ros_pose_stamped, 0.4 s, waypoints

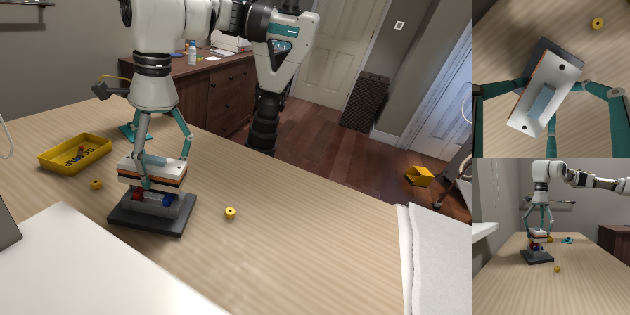R 707 -88 887, 4 1 -100, -97 -23 -4, 62, tips 0 -47 199, 27 18 198, -28 17 199. Base. Camera 1042 172 1214, -80 -22 -55, -35 93 14
pose: {position: {x: 0.7067, y: -0.0881, z: 0.8871}, orientation: {x: -0.784, y: 0.620, z: -0.012, w: 0.017}}
gripper: {position: 0.0618}
thumb: {thumb_x: 0.0000, thumb_y: -0.0471, thumb_z: 0.1992}
index: {index_x: 0.0266, index_y: 0.0175, index_z: 0.1984}
middle: {middle_x: -0.0282, middle_y: 0.0171, middle_z: 0.1985}
base: {forward: 0.0000, left: 0.0000, turn_left: 0.000}

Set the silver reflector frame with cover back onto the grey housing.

pose: {position: {x: 0.7079, y: -0.0871, z: 0.8869}, orientation: {x: -0.784, y: 0.620, z: 0.003, w: -0.002}}
gripper: {position: 0.0466}
thumb: {thumb_x: 0.0000, thumb_y: -0.0136, thumb_z: 0.1925}
index: {index_x: 0.0213, index_y: -0.0052, index_z: 0.1940}
middle: {middle_x: -0.0252, middle_y: -0.0026, middle_z: 0.1951}
base: {forward: 0.0000, left: -0.0001, turn_left: 0.000}
